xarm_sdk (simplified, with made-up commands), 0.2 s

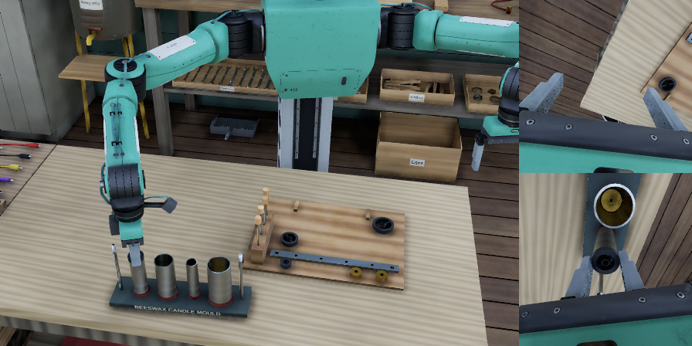R 720 -512 917, -1 -1 -100, 99 14 -1, 36. L 622 356 1048, 0 0 -100, 0 -100 0, 110. Camera 1808 -307 1923, -81 6 -59, 8 100 -1
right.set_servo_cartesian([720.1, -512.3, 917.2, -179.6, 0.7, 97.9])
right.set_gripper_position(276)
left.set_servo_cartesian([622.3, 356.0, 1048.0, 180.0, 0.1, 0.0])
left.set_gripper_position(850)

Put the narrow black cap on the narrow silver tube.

right.set_servo_cartesian([720.2, -512.1, 915.9, -179.4, 1.1, 98.0])
right.set_gripper_position(546)
left.set_servo_cartesian([622.5, 355.8, 1048.0, 179.9, 0.1, 0.0])
